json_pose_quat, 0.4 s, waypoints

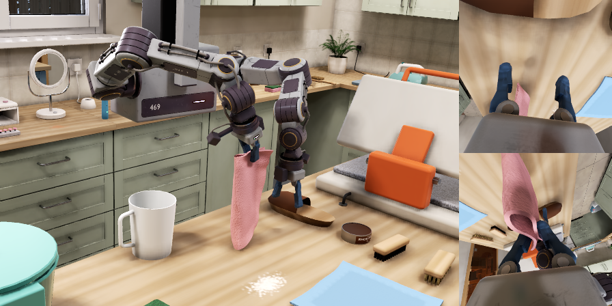R 439 -34 245, -12 42 -90, -99 1 14, 4. L 441 114 94, 0 0 -100, 100 -1 0, 72. Base. Camera 1371 -933 671, -71 63 -31, 65 76 6
{"right": {"position": [0.439, -0.034, 0.245], "rotation": [0.105, -0.675, 0.702, 0.201], "gripper": 0.004}, "left": {"position": [0.441, 0.114, 0.094], "rotation": [0.001, -0.711, -0.703, -0.002], "gripper": 0.072}, "base": [0.000, 0.000, 0.000]}

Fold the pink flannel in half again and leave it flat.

{"right": {"position": [0.438, -0.034, 0.245], "rotation": [0.106, -0.675, 0.702, 0.200], "gripper": 0.000}}
